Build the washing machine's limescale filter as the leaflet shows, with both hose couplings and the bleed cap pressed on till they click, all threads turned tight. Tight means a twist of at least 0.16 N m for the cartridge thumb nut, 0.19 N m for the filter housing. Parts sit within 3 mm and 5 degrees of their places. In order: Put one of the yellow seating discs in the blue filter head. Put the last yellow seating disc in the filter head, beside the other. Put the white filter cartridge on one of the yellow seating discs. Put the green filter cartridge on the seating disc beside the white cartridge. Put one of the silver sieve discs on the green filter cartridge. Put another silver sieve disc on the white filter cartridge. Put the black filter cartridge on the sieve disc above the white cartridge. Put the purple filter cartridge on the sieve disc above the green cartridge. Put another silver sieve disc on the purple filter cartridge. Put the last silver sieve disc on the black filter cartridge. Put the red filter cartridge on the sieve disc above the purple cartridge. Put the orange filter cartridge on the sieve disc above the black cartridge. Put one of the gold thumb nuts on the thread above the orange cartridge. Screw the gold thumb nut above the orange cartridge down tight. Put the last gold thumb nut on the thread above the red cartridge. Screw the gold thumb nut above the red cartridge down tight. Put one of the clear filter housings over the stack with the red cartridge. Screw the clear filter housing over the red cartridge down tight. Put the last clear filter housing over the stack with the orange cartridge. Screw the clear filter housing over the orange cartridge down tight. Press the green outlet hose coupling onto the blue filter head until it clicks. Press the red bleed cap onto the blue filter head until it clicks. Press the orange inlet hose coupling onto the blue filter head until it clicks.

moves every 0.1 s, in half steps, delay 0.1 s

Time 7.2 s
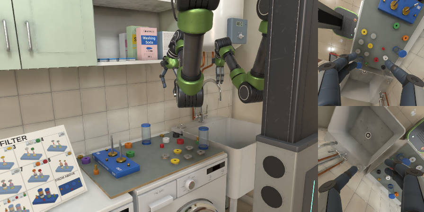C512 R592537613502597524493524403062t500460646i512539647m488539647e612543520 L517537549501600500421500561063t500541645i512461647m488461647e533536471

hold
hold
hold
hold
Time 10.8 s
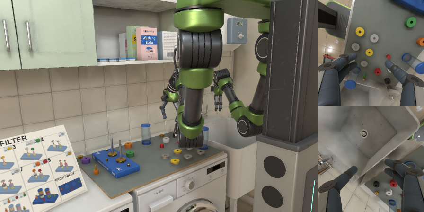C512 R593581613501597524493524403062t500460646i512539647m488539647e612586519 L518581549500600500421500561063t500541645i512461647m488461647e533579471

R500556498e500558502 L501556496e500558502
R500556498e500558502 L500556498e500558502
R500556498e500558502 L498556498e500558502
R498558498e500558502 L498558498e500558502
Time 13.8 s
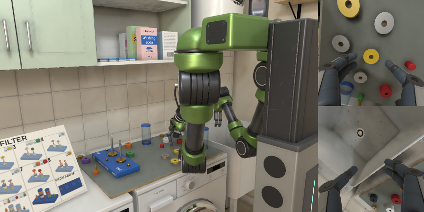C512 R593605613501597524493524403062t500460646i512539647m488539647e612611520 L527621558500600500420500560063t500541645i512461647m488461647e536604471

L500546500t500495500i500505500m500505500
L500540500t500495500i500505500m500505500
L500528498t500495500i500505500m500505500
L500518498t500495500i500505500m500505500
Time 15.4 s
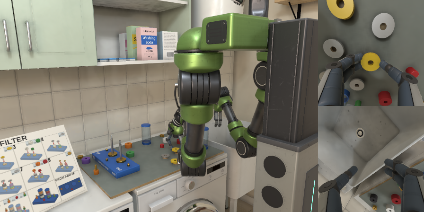C512 R594605613501597524493524403062t500460646i512539647m488539647e612611520 L521624556500600500420500559034t500526645i512475646m488475647e534606467

L388436437500492500500
L381436434500492500500
L379434431500492500500
L379434431500492500500
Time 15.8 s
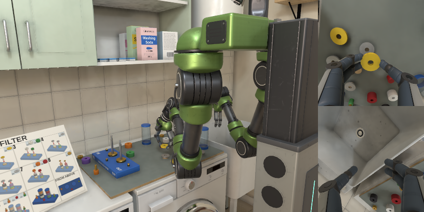C512 R593605613501597524493524403062t500460646i512539647m488539647e612611520 L504615547500600500417500556034t500526645i512475646m488474647e528607465

L379434431500492500500
L379434431500490502500
L379434431498490502500
L379434431498492502500
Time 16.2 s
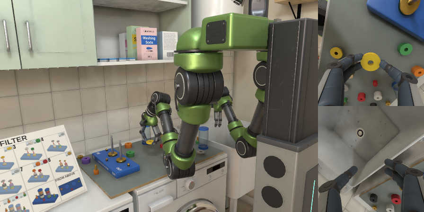C512 R593605613501597524493524403062t500460646i512539647m488539647e612611520 L485605537500600501415500552034t500526645i512475646m488474647e520606466

L379434431498492500500
L381436432500492500500
L383444434500492500500
L388456437500492502500
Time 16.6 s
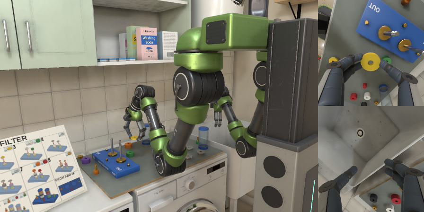C512 R593605613501597524493524403062t500460646i512539647m488539647e612611520 L467595528501600500412501548034t500526645i512475646m488474647e510603468

L410476448500494502500
L434496461
L462504476
L482504488500498500500
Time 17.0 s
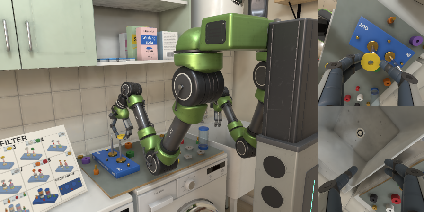C512 R593605613502597524493524403062t500460646i512539647m488539647e612611520 L455593521500600500411500546034t500526645i512475646m488474647e504602466

hold
L498500498
hold
hold
hold
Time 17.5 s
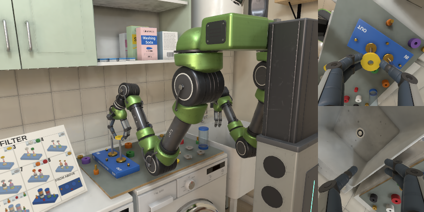C512 R593605613502597524493524403062t500460646i512539647m488539647e612611520 L454594521500600500411500545034t500526645i512475646m488474647e503601466

hold
hold
L502498500
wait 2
L502506500
L502514500500500498500
L502526500
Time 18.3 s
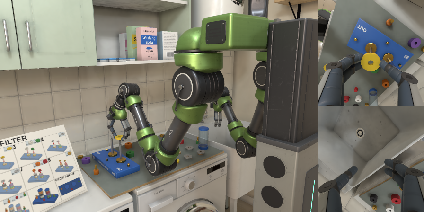C512 R593605613502597524493524403062t500460646i512539647m488539647e612611520 L454594521500600500411500545034t500526645i512475646m488474647e504602466

L500536498
L500552498
L501568496
L500592498
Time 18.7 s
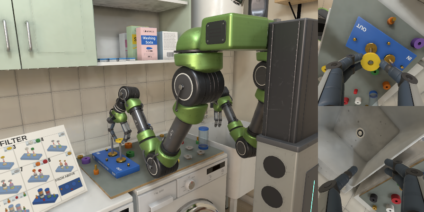C512 R593605613502597524493524403062t500460646i512539647m488539647e612611520 L454600521501600500411501545034t500526645i512475646m488474647e506604463

L500610498
L502600498500500500500
L502574498
L502546498
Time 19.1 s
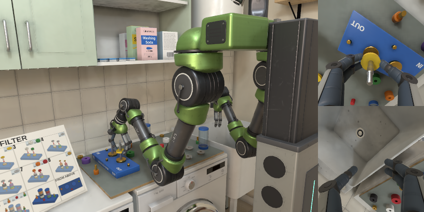C512 R593605613502597524493524403062t500460646i512539647m488539647e612611520 L454615521501600500411502545034t500526645i512475646m488474647e511608456

L502528498
L500516498
hold
hold
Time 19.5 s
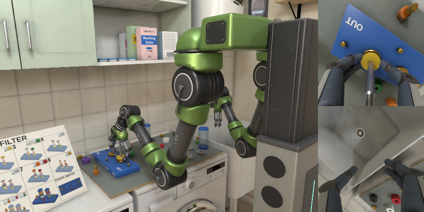C512 R593605613502597524493524403062t500460646i512539647m488539647e612611520 L454620521501600500411501545034t500526645i512475646m488475647e512609454

hold
hold
L500496498t500485496i500513497m500514496
L500494498t500495499i500505499m500505499
L500492498t500501500i500499500m500499500
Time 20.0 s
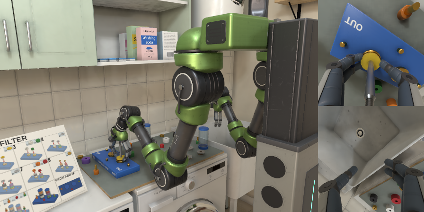C512 R593605613502597524493524403062t500460646i512539647m488539647e612611520 L454620521501600500411501545035t500527645i512474647m488474647e512609454

L504488499t500502500i500498500m500498500
L513472505t500503500i500497500m500497500
L530456514t500503500i500496500m500496500
L561458530t500513500i500486500m500487500
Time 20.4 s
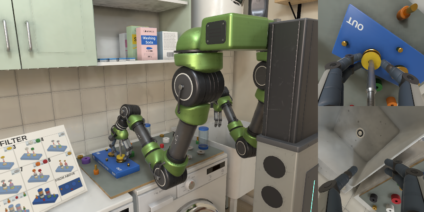C512 R593605613502597524493524403062t500460646i512539647m488539647e612611520 L455617522501600500411501545042t500531645i512471647m488471647e512609455

L592472542t500515500i500488500
L615490549t500510501i500491500m500491500
L627504549t500503500
L634512543t500498500
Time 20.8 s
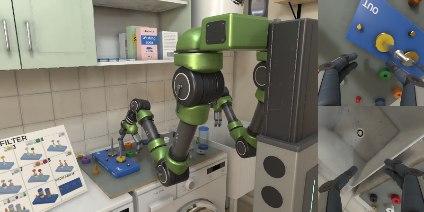C512 R593605613502597524493524403062t500460646i512539647m488539647e612611520 L470614529501600500411501545065t500543646i512460647m488461647e517609458

L638516533500500500500t500498500
L641516520
L642518505
L642516493
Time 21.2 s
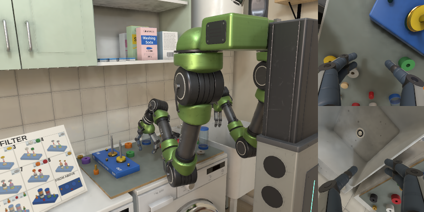C512 R593605613502597524493524403062t500460646i512539647m488539647e612611520 L494617533500600500411501545064t500541645i512460647m488460647e525610457

L640516483502500500500
L633516475
L620516471
L595516472500500500500
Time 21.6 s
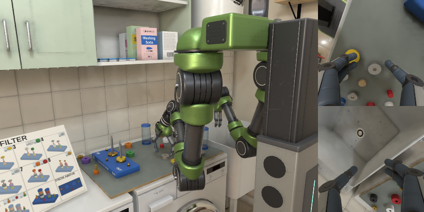C512 R593605613502597524493524403062t500460646i512539647m488539647e612611520 L512619530500600500411500545064t500541646i512460647m488460647e532613451

L570514477
L542510486
hold
hold
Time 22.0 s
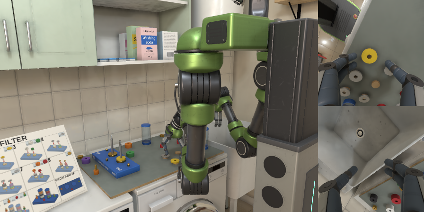C512 R593605613502597524493524403062t500460646i512539647m488539647e612611520 L521621527500600500411500545064t500541646i512460647m488460647e534613448

hold
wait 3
L501518496t500495500i500505500m500505500
L501534496
L501544496t500495500i500505500m500505500
